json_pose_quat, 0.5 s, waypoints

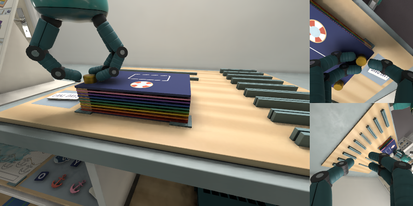R 517 -361 1016, -6 59 -80, -73 52 44, 27, tips 0 -23 145, 12 22 146, -12 21 146. L 364 178 838, 0 -1 -100, -57 82 -1, 15, tips 0 20 129, 12 -18 131, -12 -7 127. Base. Head 13 25. Camera 180 22 896, 88 21 -42, 23 -97 0
{"right": {"position": [0.517, -0.361, 1.016], "rotation": [0.098, -0.386, 0.868, 0.299], "gripper": 0.027, "thumb": [0.000, -0.023, 0.145], "index": [0.012, 0.022, 0.146], "middle": [-0.012, 0.021, 0.146]}, "left": {"position": [0.364, 0.178, 0.838], "rotation": [0.002, 0.301, -0.954, 0.005], "gripper": 0.015, "thumb": [0.000, 0.020, 0.129], "index": [0.012, -0.018, 0.131], "middle": [-0.012, -0.007, 0.127]}, "base": [0.000, 0.000, 0.000], "head": [0.232, 0.434]}

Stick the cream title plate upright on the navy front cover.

{"right": {"middle": [-0.012, 0.022, 0.146]}, "left": {"position": [0.361, 0.176, 0.838], "rotation": [0.003, 0.302, -0.953, 0.005], "gripper": 0.041, "thumb": [0.000, 0.030, 0.131], "index": [0.012, -0.027, 0.131], "middle": [-0.012, -0.029, 0.131]}}
